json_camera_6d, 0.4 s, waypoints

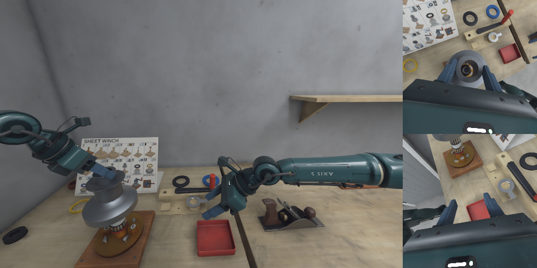R 22 224 422, -70 63 34, 16 -33 93, 62. L -295 114 408, 31 61 73, 85 17 -50, 59. Base. Head -18 19. Camera 542, 0 -94 -33
{"right": {"position": [0.022, 0.224, 0.422], "rotation": [-0.694, -0.708, -0.131, 0.158, -0.327, 0.932], "gripper": 0.062}, "left": {"position": [-0.295, 0.114, 0.408], "rotation": [0.433, -0.772, 0.465, 0.847, 0.171, -0.504], "gripper": 0.059}, "base": [0.000, 0.000, 0.000], "head": [-0.306, 0.340]}

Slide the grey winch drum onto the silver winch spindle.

{"right": {"position": [0.022, 0.224, 0.421], "rotation": [-0.693, -0.708, -0.132, 0.158, -0.328, 0.931], "gripper": 0.062}, "left": {"position": [-0.295, 0.153, 0.421], "rotation": [0.432, -0.774, 0.463, 0.848, 0.173, -0.502], "gripper": 0.050}, "base": [0.000, 0.000, 0.000], "head": [-0.306, 0.340]}
